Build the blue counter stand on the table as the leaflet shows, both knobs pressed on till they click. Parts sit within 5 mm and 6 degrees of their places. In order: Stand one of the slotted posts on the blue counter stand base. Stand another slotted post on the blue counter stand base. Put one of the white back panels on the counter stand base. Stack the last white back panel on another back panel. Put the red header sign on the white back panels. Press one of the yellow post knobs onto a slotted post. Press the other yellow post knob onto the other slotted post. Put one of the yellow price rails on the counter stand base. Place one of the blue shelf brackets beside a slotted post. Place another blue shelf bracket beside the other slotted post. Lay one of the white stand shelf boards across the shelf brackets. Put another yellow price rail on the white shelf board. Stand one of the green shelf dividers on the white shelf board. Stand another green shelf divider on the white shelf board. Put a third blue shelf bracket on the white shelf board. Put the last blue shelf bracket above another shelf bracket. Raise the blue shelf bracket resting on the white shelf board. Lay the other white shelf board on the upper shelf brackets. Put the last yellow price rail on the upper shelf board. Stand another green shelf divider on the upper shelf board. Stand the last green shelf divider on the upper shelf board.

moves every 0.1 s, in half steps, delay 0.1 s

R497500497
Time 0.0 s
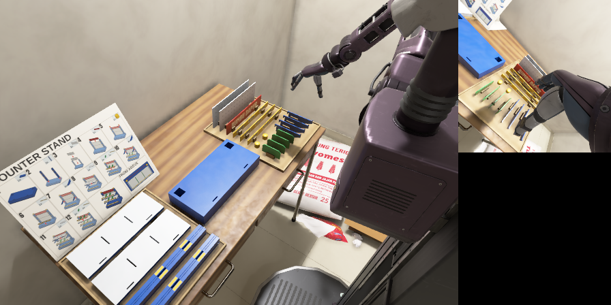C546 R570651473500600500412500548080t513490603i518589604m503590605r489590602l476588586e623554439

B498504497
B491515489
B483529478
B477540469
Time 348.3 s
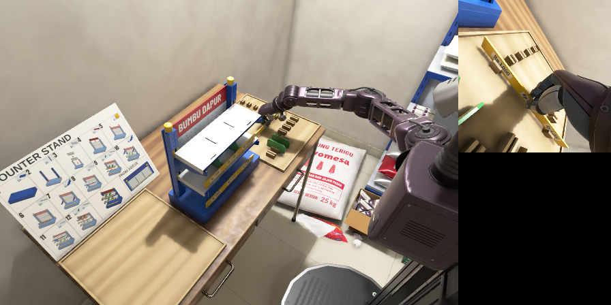C546 R542708497509599512410503544000t513532605i518546606m503543606r489543602l476544592e621653458

Rm500499499
Rt500507498i499494499m500497499
hold
Rr500498499l500499500
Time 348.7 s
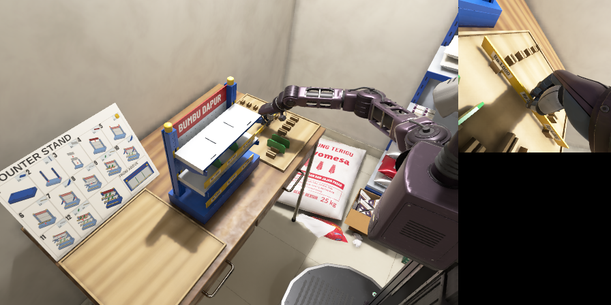C546 R542708497509599512410503544000t513532604i518545606m503543605r489540603l477540592e621653458

hold
hold
R503492499t501510496i500493497m500497499r501498499
R503484499t501511496
R501472498
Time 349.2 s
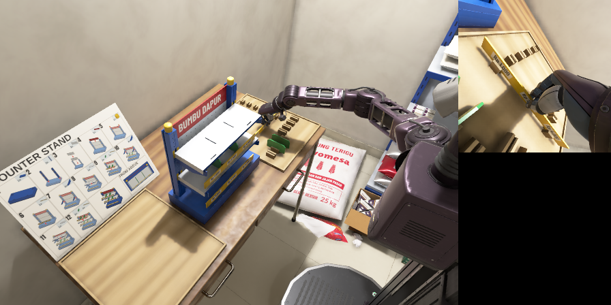C546 R542707497509599512410503544000t513532604i517545606m503543605r489540603l477540592e621653458

R502460495
R509444491t500511496
R518428484
R531420466501500498500
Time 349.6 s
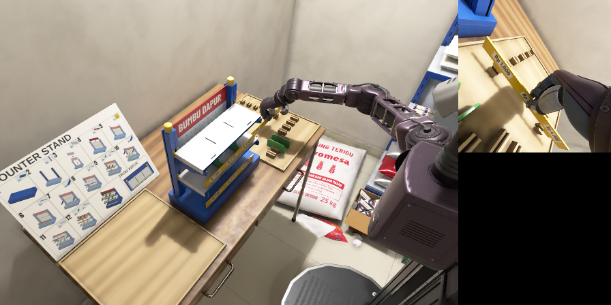C546 R543698496509599512410503544000t513532604i518545606m503542605r489540602l477540592e623650459

R544418447
R545420430
R539424419499498497500
R524428412
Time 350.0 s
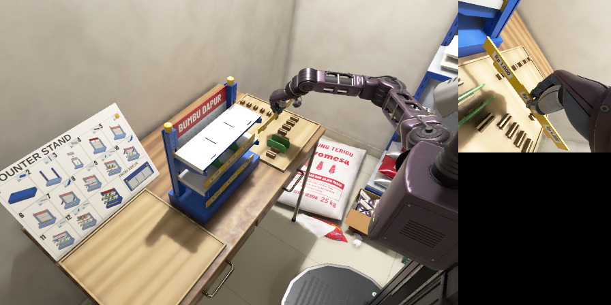C546 R551682485510599513410503544000t513532604i518545606m503542605r489540602l477540592e633643460

R511430408e510468502
R495432408499500497500e487460505
R483434407498500495500
R470438405498498495500
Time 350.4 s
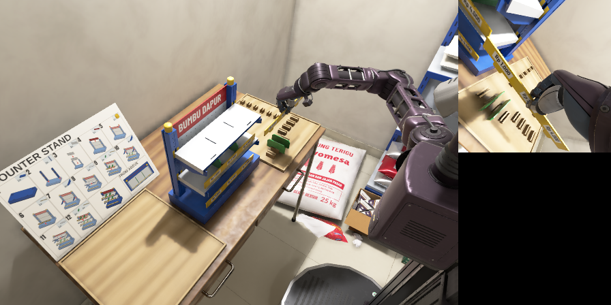C546 R553668467511599513410504544000t513532604i518545606m503542605r489540602l477540592e636637460

R460440409e444404499
R455442416e439394490
R447442417499500497500e428400481
R439446417e416410471
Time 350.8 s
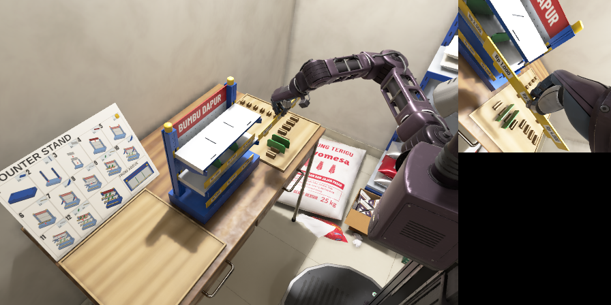C546 R546658452513598513410506543000t513532604i518545606m503542605r489540602l477540592e625620460

R431450419501500498500e413408459
R426454421501500498500e413406445
R423456423501500498500e416410434
R417460425501498498500e416418423
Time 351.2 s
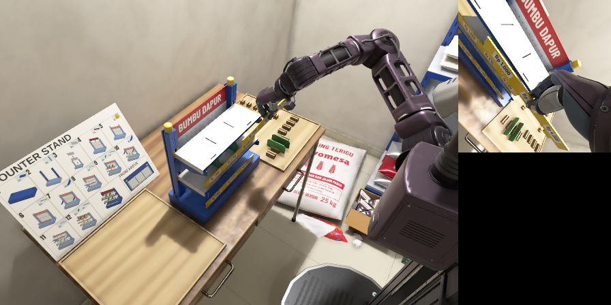C546 R531647434515598513410508543000t513532604i518545606m503542605r489540602l477540592e607601452

R416466429e420428414
R415474435501500498500e423446413
R419480441e424476424
R435492455e440498449
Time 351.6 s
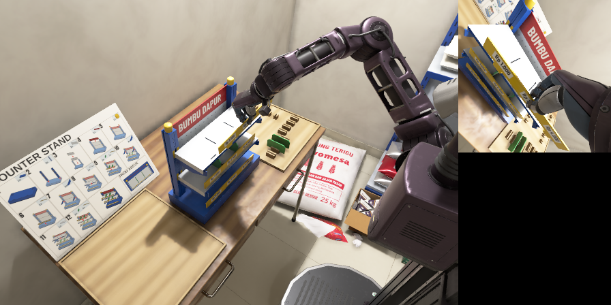C546 R514641420517598513410510543000t513532604i518545606m503542605r489540602l477540592e591586435

R456502471
R478510486
R493512492
R499512497
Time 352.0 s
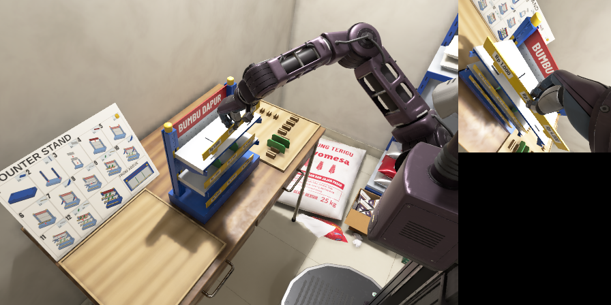C546 R505641415517598513410510543000t513532604i518545606m503542605r489540602l477540592e581587427

R501508498
hold
hold
R502500496
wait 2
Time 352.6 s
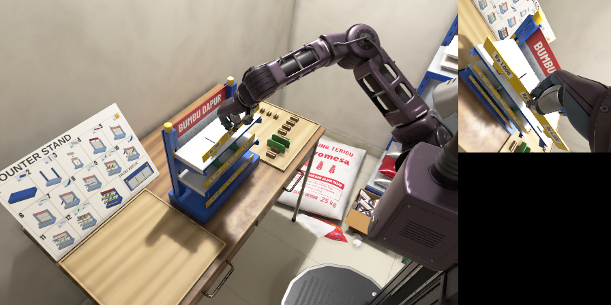C546 R505643415517598513410509543000t513532604i518545606m503542605r489540602l477540592e581588428

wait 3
R502500496t499512496
hold
hold
R501498498
hold
R501502498
R498510499499498497500
R498514499498498495500
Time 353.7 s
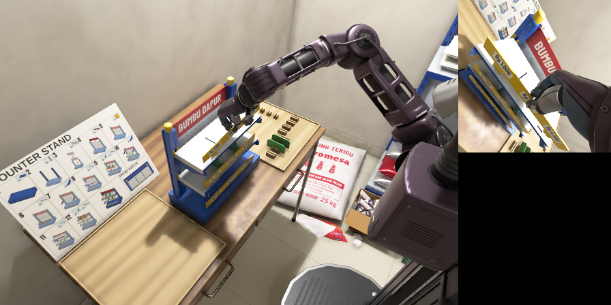C546 R505643415517598513410509543000t513533605i518545606m503543605r489540602l477540592e581588428

R498512499
R499506497
R499504497
R498502499501504498500
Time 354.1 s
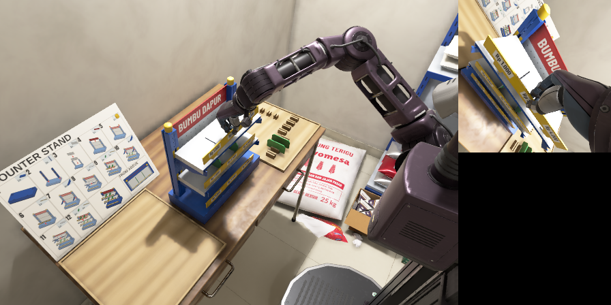C546 R505646415519597512410512542000t513533605i518545606m503543605r489540602l477540592e579589428

hold
R498502499500504500500
R498502499502504501500
R498502499502504501500
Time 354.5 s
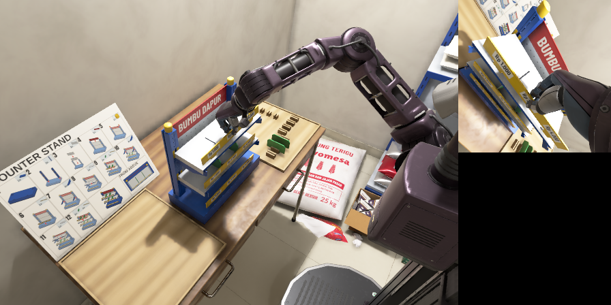C546 R505646416520597512411513544000t513533605i518545606m503543605r489540603l477540592e579590428

hold
R502502496499500502500
R504502495501496503500
R504500495501496503500
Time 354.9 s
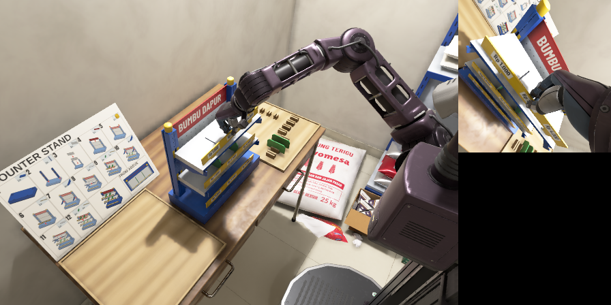C546 R504647416519597512412512545000t513532605i518545605m503543605r489540603l477540592e578590428

hold
hold
R502500496
hold
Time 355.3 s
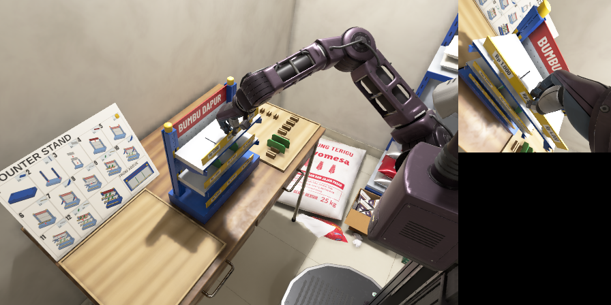C546 R505647416518598513411511544000t513533605i518545606m503543605r489540603l477540592e579590428

hold
R498500499498498499500
R497500501495498498500
R498502499494500499500
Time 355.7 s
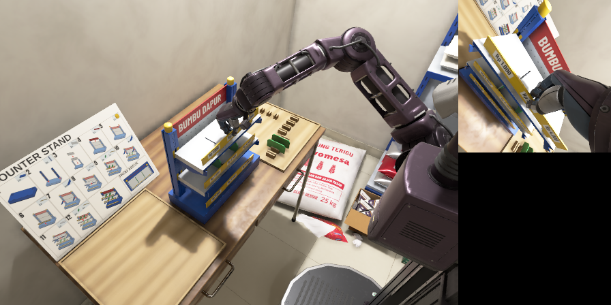C546 R505647416518598512411512543000t513533605i518545606m503543605r489540603l477540592e579590428

R501502498
R501502498499498502500
R498502499499496502500
R497502501497496501500
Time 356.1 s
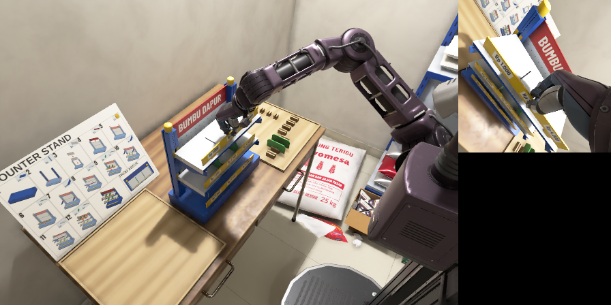C546 R504648416518598510410512542000t513533605i518545606m503543605r489540602l477540592e579591429

R497502501497496501500
R498502499499496502500
hold
R502502496502500505500
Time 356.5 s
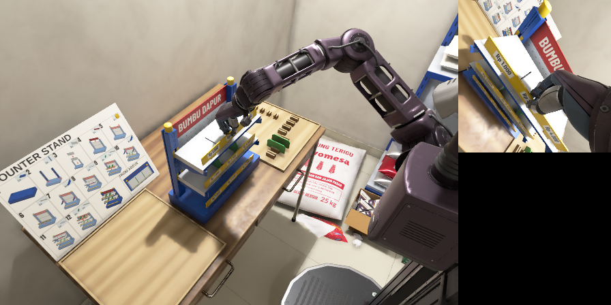C546 R504648416517598509409512539000t513532605i518545606m503542605r489540602l477540592e580592431

R504504495505502509500
R507504494508504512500
R507502494508504512500e511484496
R505500494505502509500
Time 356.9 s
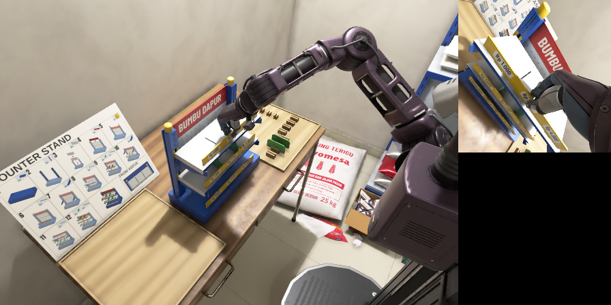C546 R505649416511599512409505541000t513533605i518545606m503543605r489540602l477540592e581591431

Rt500512495i499493498
hold
hold
R502500496505500504500
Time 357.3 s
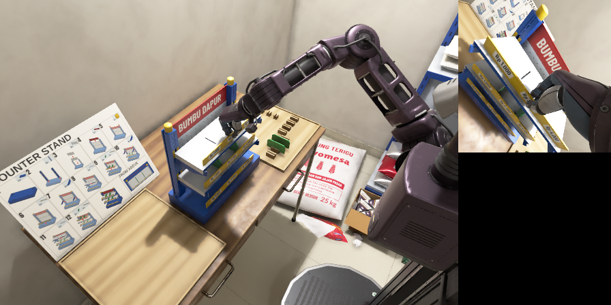C546 R505649416508599513409502542000t513533604i517545606m503543605r489540602l477540592e582589431

R504500495507500508500
R504500495506500507500
hold
hold
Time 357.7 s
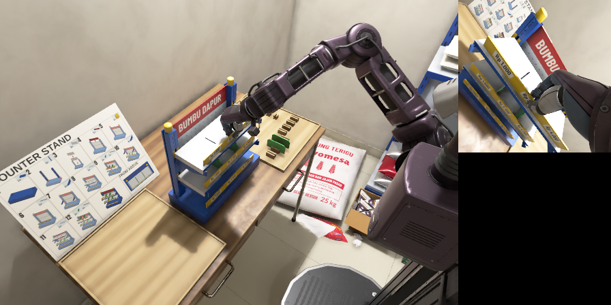C546 R505649415504599517409497542000t513533604i517545606m503543605r489540602l477540592e583588430

Rt500509497i500494498m500498499r500499500
Rt500503499i500498499m500499500
Rt500499500i500501500m500501500r500501500l500501500
Rt500497500i500503500m500503500r500504500l500504500
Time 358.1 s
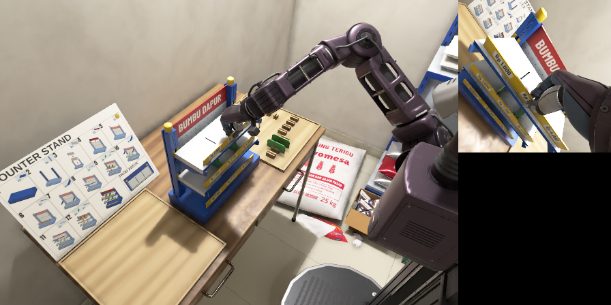C546 R505649416504599517409497542000t513532604i517545606m503543606r489540603l477540592e583588431

Rt500495500i500505500m500506500r500505500
Rt500492500i500510500m500509500r500510500l500513500
R499498497t500496500i500506499r501508499
Rt500499500r500508499l500509500
